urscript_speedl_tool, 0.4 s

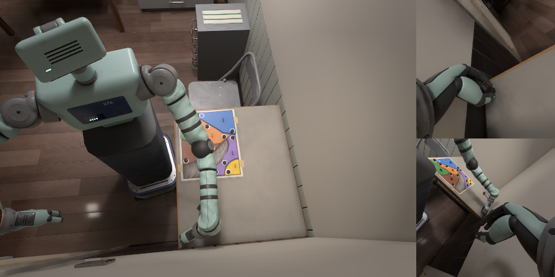R -438 778 39, 1 100 0, 100 -1 4, 15, tips 13 25 105, 18 53 105, 3 54 105. L -38 1107 -23, 3 99 -10, 88 2 48, 13, tips 13 -26 104, 20 -52 105, 5 -51 105. Base. Camera 1137, 4 93 36, 100 -4 0

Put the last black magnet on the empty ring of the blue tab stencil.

speedl(in_tool([0.001, 0.001, 0.000, 0.00, 0.00, 0.00]), a=5) # right
rq_move(207) # right
set_thumb([0.000, 0.000, 0.000]) # right
set_index([0.000, 0.000, 0.000]) # right
set_middle([0.000, 0.000, 0.000]) # right
speedl(in_tool([0.131, 0.094, -0.072, -0.03, 0.00, -0.22]), a=5) # left
rq_move(255) # left
set_thumb([0.000, -0.003, -0.002]) # left
set_index([-0.001, 0.005, 0.001]) # left
set_middle([0.001, 0.002, -0.002]) # left
set_base([0.000, 0.000, 0.000])
